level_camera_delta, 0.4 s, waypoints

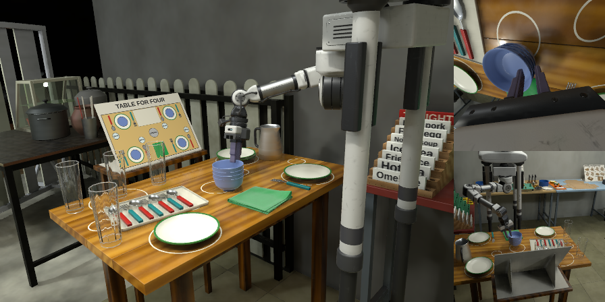R 11 377 1248, -14 97 -22, 49 26 83, 22. Base. Camera 1216, -1 27 96, 100 5 0

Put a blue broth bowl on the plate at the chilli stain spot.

R500500500500500500478 B500500500
